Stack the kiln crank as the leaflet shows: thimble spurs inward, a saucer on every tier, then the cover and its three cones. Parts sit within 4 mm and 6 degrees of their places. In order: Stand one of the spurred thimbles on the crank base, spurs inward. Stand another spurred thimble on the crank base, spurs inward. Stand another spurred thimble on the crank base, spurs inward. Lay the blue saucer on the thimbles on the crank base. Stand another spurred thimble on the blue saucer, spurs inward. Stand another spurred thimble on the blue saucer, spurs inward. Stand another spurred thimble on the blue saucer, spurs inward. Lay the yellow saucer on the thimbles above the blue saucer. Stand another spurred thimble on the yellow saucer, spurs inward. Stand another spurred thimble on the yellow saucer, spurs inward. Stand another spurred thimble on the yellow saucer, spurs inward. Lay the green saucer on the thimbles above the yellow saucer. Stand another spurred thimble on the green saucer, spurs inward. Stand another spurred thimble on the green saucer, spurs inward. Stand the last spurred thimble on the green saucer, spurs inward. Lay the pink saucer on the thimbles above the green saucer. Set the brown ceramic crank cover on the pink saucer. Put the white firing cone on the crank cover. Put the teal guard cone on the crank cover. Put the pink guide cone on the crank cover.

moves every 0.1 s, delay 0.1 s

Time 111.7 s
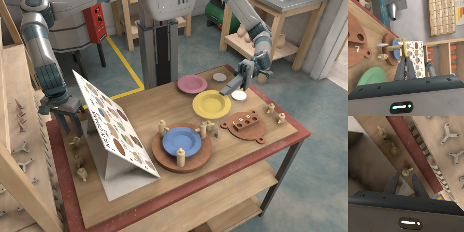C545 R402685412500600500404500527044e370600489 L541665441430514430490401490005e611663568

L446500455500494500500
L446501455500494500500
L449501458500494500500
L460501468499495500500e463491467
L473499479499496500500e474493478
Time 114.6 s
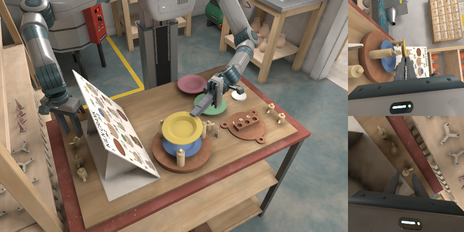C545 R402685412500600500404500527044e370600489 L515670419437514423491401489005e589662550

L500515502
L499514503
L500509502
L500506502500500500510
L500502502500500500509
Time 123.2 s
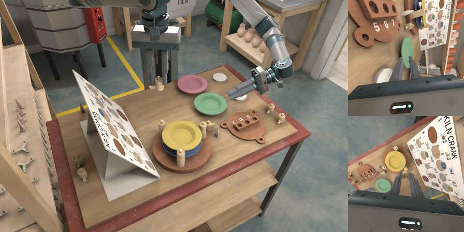C545 R490626412499600500401499510026e427574466 L561689472412541477460409490021e621655573

R535559513
R542554514
R549548515
R554544516
R556542516
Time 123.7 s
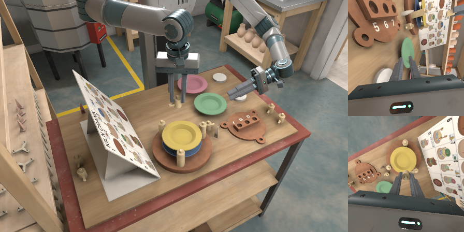C545 R506649416500600501400500508026e437584464 L561689472412541477460409490021e621655573

R556540516
R545532513
R531521509
R517511506
R509505504
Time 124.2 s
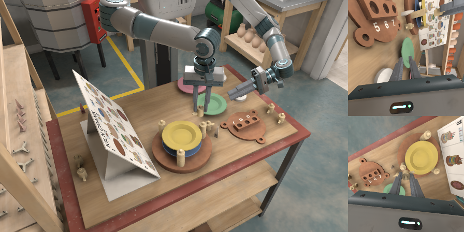C545 R525663421500600500400500508026e451591463 L561690472412541477461409490021e621655573

R505503502
hold
hold
hold
R500499502
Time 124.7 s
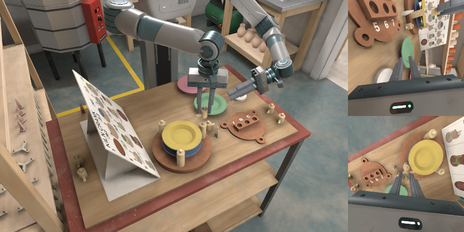C545 R527664421500600500400500508026e452591464 L561690472412541477461409490021e621655573

hold
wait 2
R498502497
R497504492
R498507490
R499508490
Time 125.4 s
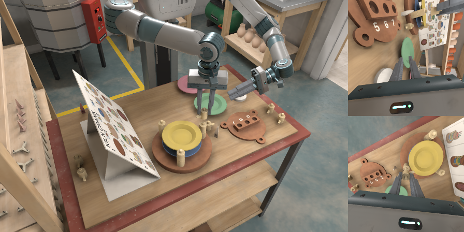C545 R526665419500600501400500508026e453592464 L561689472412541477460409490021e621655573

R499508494
R499507497
R499508500
R500508501
R500509501
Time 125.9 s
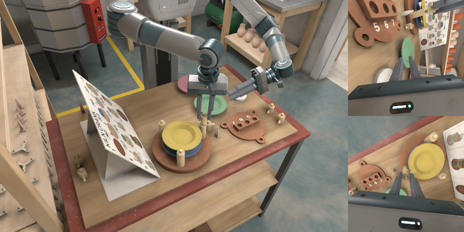C545 R526669418500600500400500508026e454594464 L561689472412541477460409490021e621655573

R500508501
R500506501
hold
hold
R499500501500499500518
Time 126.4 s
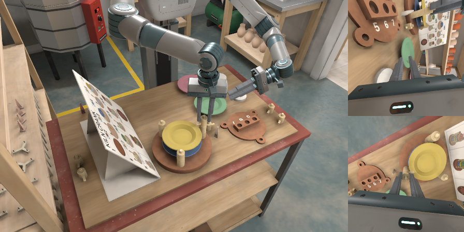C545 R527671418500600500400500508026e455596464 L561689472412541477460409490021e621655573

hold
hold
hold
R500497502
R499489502
R498480501
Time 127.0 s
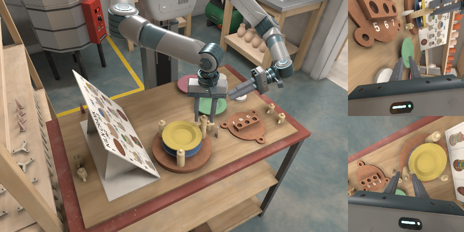C545 R527671418500600500400500507044e455595464 L561689472412541477460409490021e621655573

R492466500500499500500
R484455498499496500500
R474446495499493500500
R466443494498490500500
R461441492498489500500
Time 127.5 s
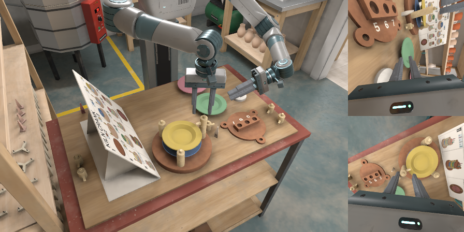C545 R522656416500600499400500502044e448586464 L561689472412541477461409490021e621655573

R460440492498488500500e472468504
R459440492498488500500
R459440492499488500500
R458441492499488500500
R455446491499488500500
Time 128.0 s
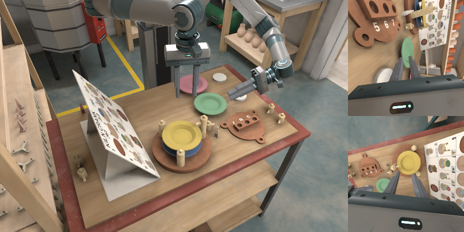C545 R506633413501600497401500486044e435574465 L561689472412541477461409490021e621655573

R448459490498488500500
R441474488498488500500
R435487486498488500500
R431495485498488500500
R430498485498488500500
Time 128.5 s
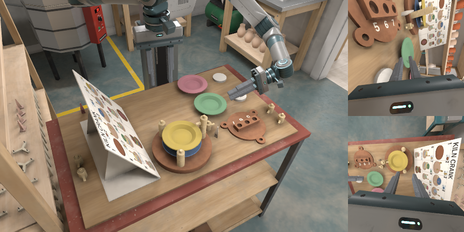C545 R484620407502600494405500469044e419571468 L561689472412541477460409490021e621655573

R429499486498488500500
R430498486498488500500
R430498486498488499500
R430499486498488499500
R430500486498488499500
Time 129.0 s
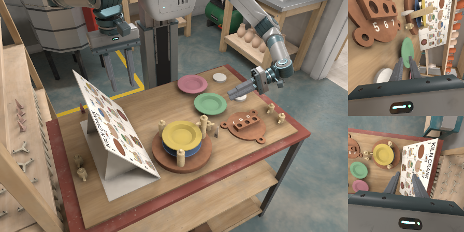C545 R455620401505600492411500454044e401574473 L561689472412541477460409490021e621655573

R430504486498489500500e473506511
R431509486498489500500e476507510
R432514486498488500500
R433518487498488499500
R436521487498488499500
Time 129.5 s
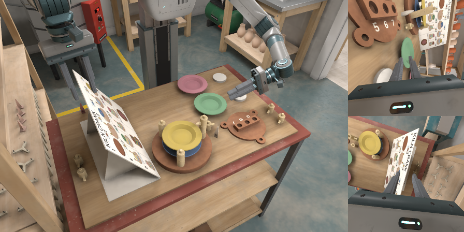C545 R428623394507599491420501440044e390578477 L561689472412541477460409490021e621655573

R441524489498490499500
R456532492498492500500
R472539496
R487546499
R495550501
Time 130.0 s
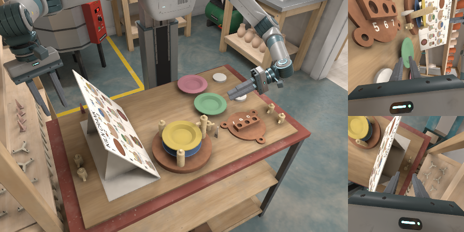C545 R409636390510599490428500431044e385585479 L561689472412541477460409490021e621655573

R498552502
R499553502
R500552502
R500553502
R500552502
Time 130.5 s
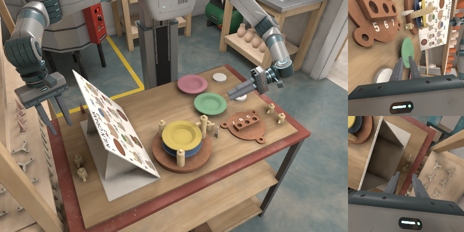C545 R408657390509599490428500430044e382594480 L561689472412541477460409490021e621655573

R501553502e504519497
R502552502
R502549503
R503537503
R503524503
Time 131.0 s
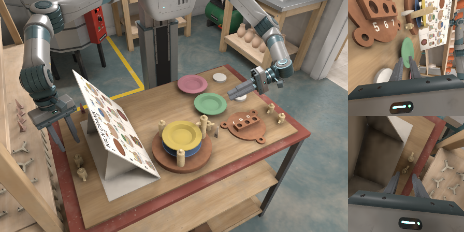C545 R408679390509599490428500431044e383601479 L561690472412541477460409490021e621655573

R502513503
R502507503
hold
hold
hold
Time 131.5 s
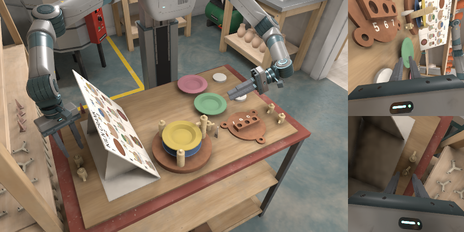C545 R409684390509599490428500431044e383603479 L561689472412541477460409490021e621655573

hold
hold
hold
R501498502
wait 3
R501507502
R501516502
R501524502
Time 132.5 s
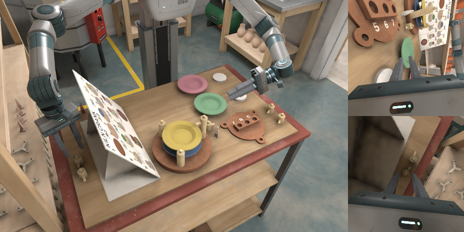C545 R409686390509599490428500431044e383603479 L561689472412541477460409490021e621655573

R501526502
R501522502
R501516502
R501508502
R500504502
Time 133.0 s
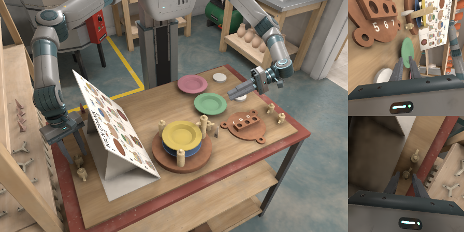C545 R409695390509599490428500431044e385607479 L561689472412541477460409490021e621655573

R500501502
hold
hold
R501498501500499500460
R501499501500499500460
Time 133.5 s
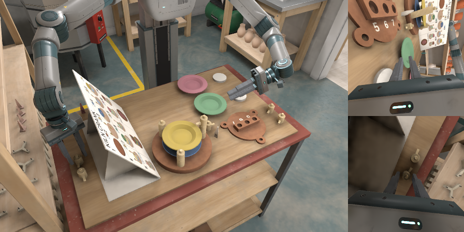C545 R409696390509599490428500430042e385608479 L561689472412541477460409490021e621655573

R501499501500500500460
R500499502500500500490
R500499502500500500490
R500499502500500500490
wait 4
R500490502
R501480502
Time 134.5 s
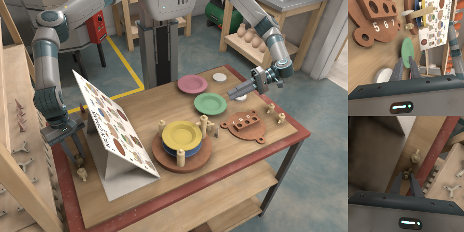C545 R409696391510599490428500430026e385608479 L561690472412541477460409490021e621655573

R503463502500498500500
R504450503500497500500
R506438503500495500500
R507432504500493500500
R509428505500492500500e501472499
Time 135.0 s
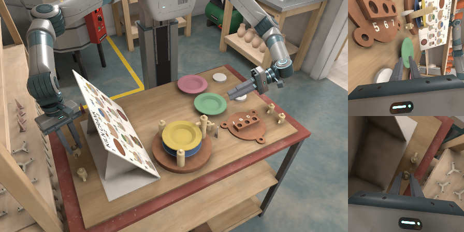C545 R411677391510599490432500427026e382600480 L561689472412541477460409490021e621655573

R509427505500492500500e504471497
R510426505500492500500e506472497
R509427506500492500500e508473496
R510426506500491500500e511473495
R509426506500491500500e515470493
